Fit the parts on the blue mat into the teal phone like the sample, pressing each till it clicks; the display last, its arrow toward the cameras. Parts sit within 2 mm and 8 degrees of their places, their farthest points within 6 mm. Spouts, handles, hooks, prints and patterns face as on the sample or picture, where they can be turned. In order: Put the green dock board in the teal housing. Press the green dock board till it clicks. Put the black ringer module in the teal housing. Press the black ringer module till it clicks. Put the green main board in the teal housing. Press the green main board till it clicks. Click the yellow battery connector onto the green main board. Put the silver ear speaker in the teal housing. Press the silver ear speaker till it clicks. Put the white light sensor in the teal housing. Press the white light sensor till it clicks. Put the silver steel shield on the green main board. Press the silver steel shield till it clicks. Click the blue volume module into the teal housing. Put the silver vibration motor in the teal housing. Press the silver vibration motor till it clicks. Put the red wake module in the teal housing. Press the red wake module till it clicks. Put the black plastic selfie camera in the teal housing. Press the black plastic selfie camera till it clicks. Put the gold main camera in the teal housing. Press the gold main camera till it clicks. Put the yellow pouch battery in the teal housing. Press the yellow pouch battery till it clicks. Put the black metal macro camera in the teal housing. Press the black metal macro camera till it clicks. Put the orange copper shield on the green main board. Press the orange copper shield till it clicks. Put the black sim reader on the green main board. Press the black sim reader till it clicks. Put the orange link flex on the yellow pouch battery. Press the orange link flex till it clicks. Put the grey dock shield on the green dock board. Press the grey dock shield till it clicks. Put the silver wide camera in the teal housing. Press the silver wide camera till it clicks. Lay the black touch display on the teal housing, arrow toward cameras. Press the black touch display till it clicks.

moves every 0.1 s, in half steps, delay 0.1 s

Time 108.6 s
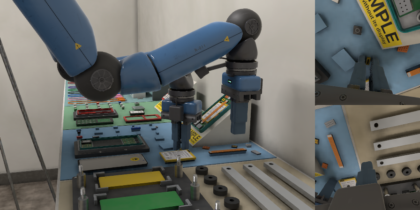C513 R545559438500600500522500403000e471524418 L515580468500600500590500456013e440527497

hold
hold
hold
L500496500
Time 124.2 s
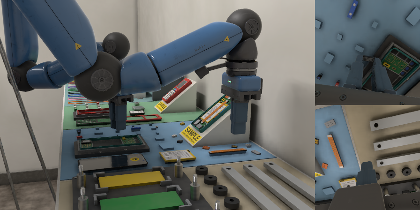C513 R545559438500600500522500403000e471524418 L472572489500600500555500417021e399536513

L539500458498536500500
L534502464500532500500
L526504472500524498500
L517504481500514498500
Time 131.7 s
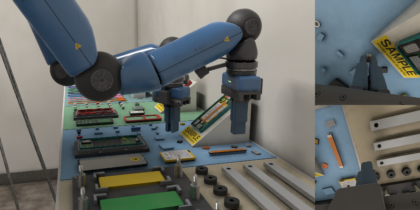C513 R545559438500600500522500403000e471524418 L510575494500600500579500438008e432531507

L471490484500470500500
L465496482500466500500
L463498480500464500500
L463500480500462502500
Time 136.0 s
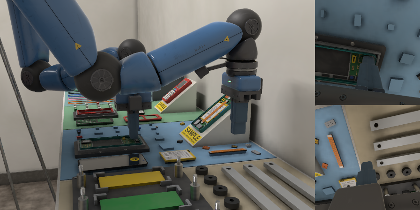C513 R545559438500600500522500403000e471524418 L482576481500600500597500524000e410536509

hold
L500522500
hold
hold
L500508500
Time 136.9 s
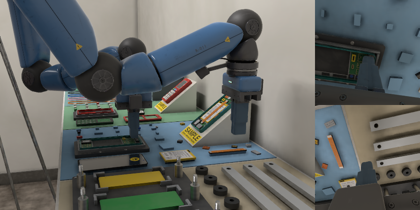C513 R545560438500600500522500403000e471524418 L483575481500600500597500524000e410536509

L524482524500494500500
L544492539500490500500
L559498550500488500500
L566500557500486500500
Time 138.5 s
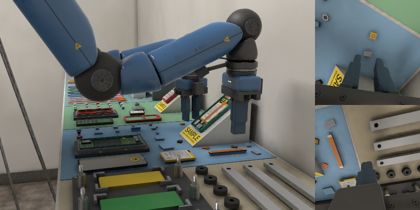C513 R545559438500600500522500403000e471524419 L526573518500600500585500552028e446525514

hold
L500516500500498500500
L500530500
L498530500500498500500
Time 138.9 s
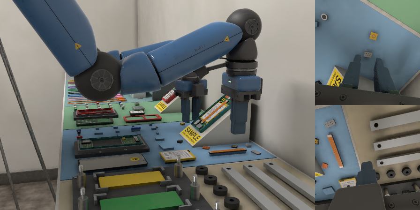C513 R545559438500600500522500403000e471524418 L526576518500600500585500553028e446525514

L498520500
L500512500
L500506500
hold
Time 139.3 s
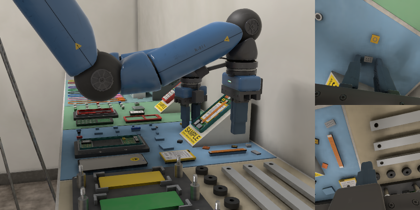C513 R545559438500600500522500403000e471524418 L526580518500600500585500553028e446525514

hold
L500500500500500500472
hold
hold
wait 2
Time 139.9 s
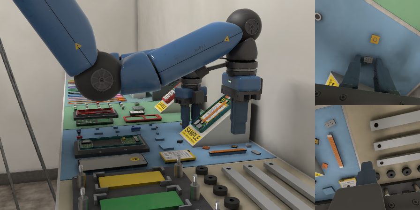C513 R545559438500600500522500403000e471524418 L526580518500600500585500553024e446525514

hold
L500496500
L500482500
L496466498
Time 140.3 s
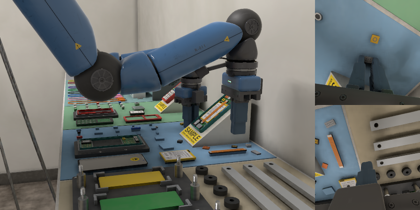C513 R545559438500600500522500403000e471524418 L526579518500600500585500553015e446525514

L485464487500502500500
L472474474500506502500
L455484455500510502500
L442490442500512500500
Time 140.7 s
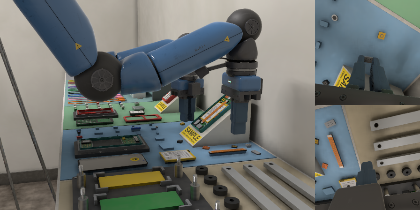C513 R545559438500600500522500403000e471524418 L521573514500600500586500551015e443526513

L432496433500514500500
L429498429500514500500
L427500427500516502500
L427500427500516502500
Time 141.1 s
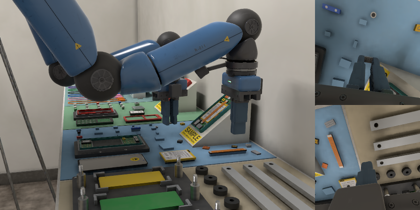C513 R545559438500600500522500403000e471524419 L506572500501600500591499541015e431532509

L427500427498514502500
L429502429498514500500
L432502433500514500500
L440502440500514502500
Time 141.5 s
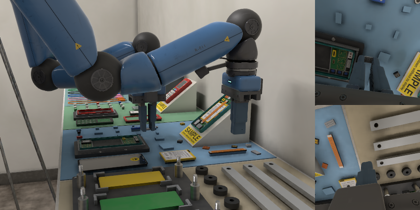C513 R545559438500600500522500403000e471524419 L490572484501600500595499531015e418535507

L455504455498510502500
L472506470498506500500
L487504485
hold
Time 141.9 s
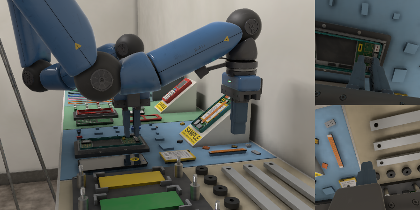C513 R545559438500600500522500403000e471524419 L481573476500600500597500524015e411536508

L500500500
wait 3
L500506500
L498510502
L498510502
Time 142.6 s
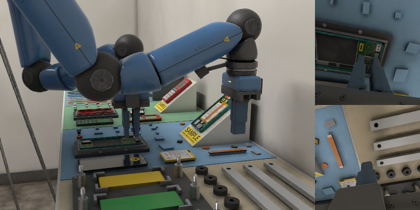C513 R545559438500600500522500403000e471524418 L481573475500600500597500524015e411536508

L500510500
L500508500
L500506500500500500510
L500502500500500500506
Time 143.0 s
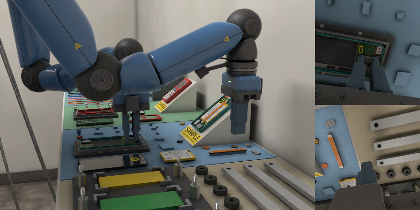C513 R545559438500600500522500403000e471524418 L481576476500600500597500524015e410536508

hold
hold
hold
hold
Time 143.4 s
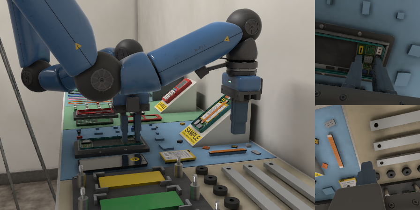C513 R545559438500600500522500403000e471524418 L481576476500600500597500524024e410536508

hold
L500494500
L500490500500500500479
L498492506
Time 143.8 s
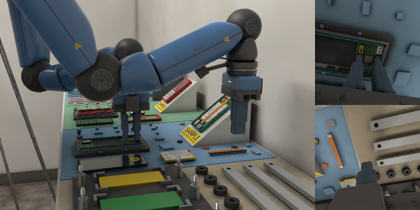C513 R545559438500600500522500403000e471524418 L481575476500600500597500524014e410536508

L495498512
L495500510
hold
L500502500
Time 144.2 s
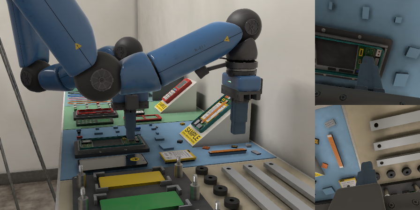C513 R545559438500600500522500403000e471524418 L481575477500600500597500524000e410536508

L500508500
L500512500
L500514500
L500516500
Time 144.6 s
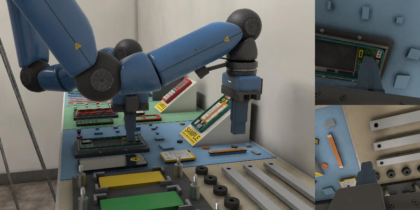C513 R545559438500600500522500403000e471524418 L481576477500600500597500524000e409536509

L500522500
hold
hold
hold
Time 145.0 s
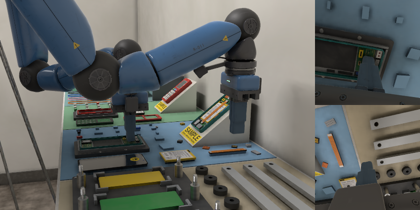C513 R544559438500600500522500403000e471524419 L481576477501600500597499524000e409536509

L500522500
L500520500
L500510500
L500498500
L500488500
L500480502500500500540
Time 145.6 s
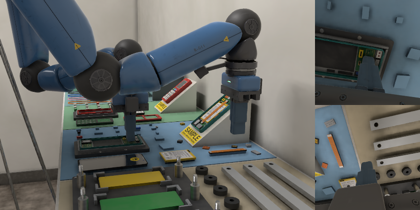C513 R544559438500600500522500403000e471524418 L481576477500600500597500524000e409536509

L499480518500500500540
L500484536500498500540
L498490558500498500540
L499496576500496500534
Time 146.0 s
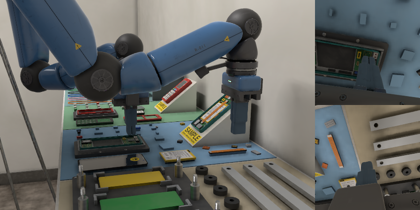C513 R545559438500600500522500403000e471524418 L481572481500600500597500525007e409536509

L500502590
L500502594500496500500
L500502588502496500500
L499504578502496500500
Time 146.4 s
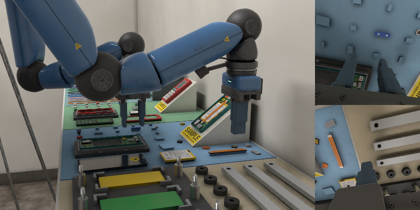C513 R545559438500600500522500403000e471524418 L481572500500600499596500527041e405536511

L500506560
L501506540
L501504520
hold
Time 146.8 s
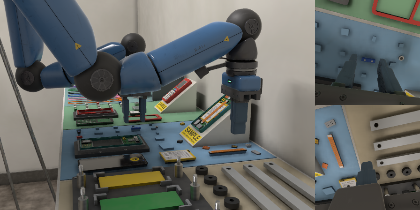C513 R545559438500600500522500403000e471524418 L481573513500600499596500529041e404536512

hold
hold
L500510500500498500500
L500518502
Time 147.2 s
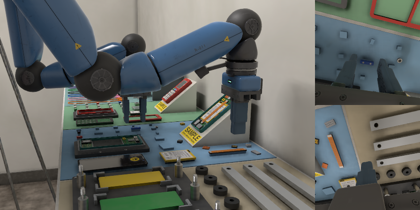C513 R545559438500600500522500403000e471524418 L481573514500600500596500529041e404536512

L500518502
L500512500
L500508498
L500506500
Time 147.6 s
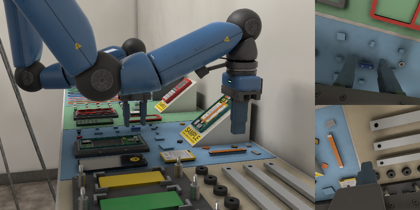C513 R545559438500600500522500403000e471524418 L481577514500600500595500530041e404536512

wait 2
L498500500500500500460
L498500500500500500460
L500500498500500500460
hold
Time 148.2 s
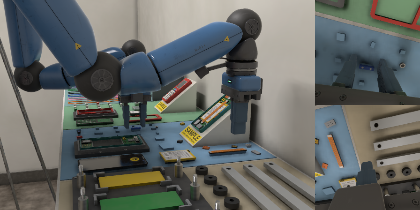C513 R545559438500600500522500403000e471524418 L481578514500600500595500530041e403536512

hold
L500498500500500500470
hold
L500488500
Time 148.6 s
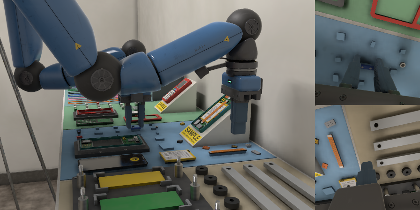C513 R545559438500600500522500403000e471524418 L481578514500600500595500530029e403536512

L498480498
L495476484
L494476466500502500500
L490484443
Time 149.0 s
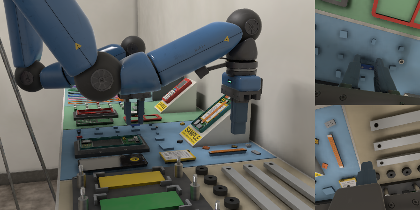C513 R545559438500600500522500403000e471524418 L481574513500600500595500530029e404536512

L485492425500502500500
L484498415500504500500
L484500409498504500500
L482500407498504500500
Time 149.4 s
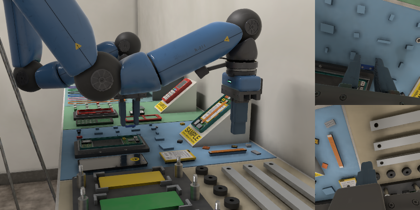C513 R545559438500600500522500403000e471524418 L478572497500600501596500528029e403536512

L482500409
L484500415498502500500
L487502423498504500500
L490504441
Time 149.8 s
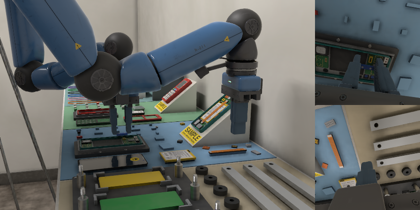C513 R545559438500600500522500403000e471524419 L474572478500600500597500526029e404536511

L493506461
L497504482
L500500494
hold
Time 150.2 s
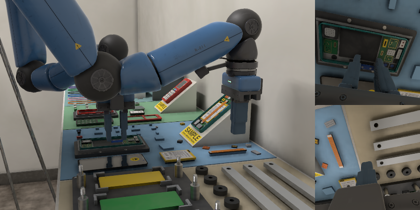C513 R545559438500600500522500403000e471524418 L472573469500600500597500524029e406536509

hold
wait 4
L500502502
L502508502
L500512502
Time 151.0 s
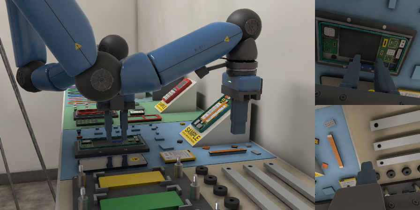C513 R545559438500600500522500403000e471524418 L472573469500600500597500524029e406536509

L500514500
L500512500
L500508500
L500510500
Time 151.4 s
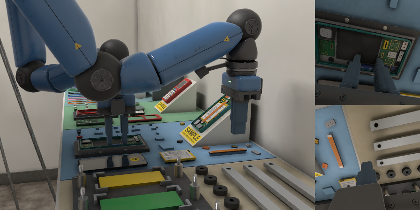C513 R545559438500600500522500403000e471524418 L472576469500600500597500524029e406536509

L500514500
L500518500
L500522502
L500522502
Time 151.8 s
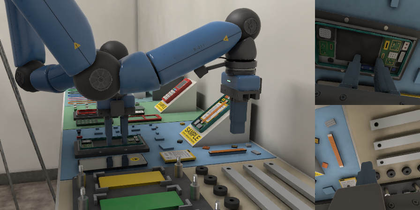C513 R544559438500600500522500403000e471524419 L472577469501600499597500524029e406536510

hold
L500512502
L500502502502500502510
L500500502502500502506
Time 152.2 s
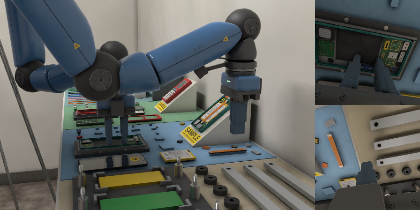C513 R544559438500600500522500403000e471524418 L472577469501600499597500524029e406536510

hold
hold
L500500502
hold
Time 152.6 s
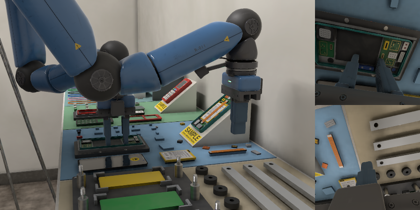C513 R544559438500600500522500403000e471524418 L472577469500600500597500524035e406536510

hold
hold
hold
L500486500
L500474502500500500488
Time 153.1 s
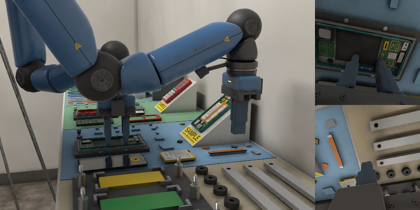C513 R545559438500600500522500403000e471524419 L472577469500600500597500524035e406536510

L507476514500496500500
L516484533500492500500
L525492554500488500500
L531496572500486500500
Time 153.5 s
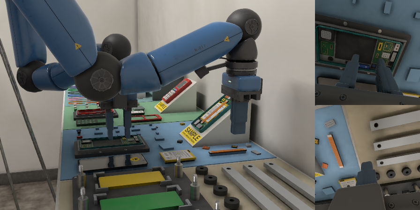C513 R545559438500600500522500403000e471524418 L474572473500600500596500527032e407536509

L537500583500484500500
L538500587502482500500
L540500589502482500500
L540500591502482498500
